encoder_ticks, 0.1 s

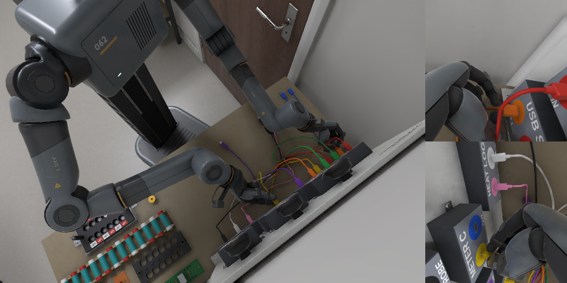R joints 35 50 -64 110 12 -53 -126, 630 -99 150, 91 38 -13, -6 -18 -98, 1, tips 15 38 123, 24 55 125, 6 55 124, -13 42 57. L joints 24 10 -26 63 -27 -48 148, 731 187 52, 75 -37 -55, -26 -93 27, 0, tips 18 -35 107, 25 -58 109, 6 -44 75, -13 -40 67. Torso joints 739. Base. Camera 587 -229 911, -25 23 -94, 82 56 -8
2445,2620,1324,3297,2182,1445,610,1,15,38,123,24,55,125,6,55,124,-13,42,57,2324,2167,1756,2766,1735,1503,3735,0,18,-35,107,25,-58,109,6,-44,75,-13,-40,67,739,0,0,2048

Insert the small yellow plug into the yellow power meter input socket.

2433,2618,1343,3263,2172,1512,625,0,25,85,92,22,26,110,6,31,109,-13,43,57,2349,2158,1755,2724,1733,1514,3746,0,18,-35,107,25,-58,109,6,-44,75,-13,-40,67,740,0,0,2048
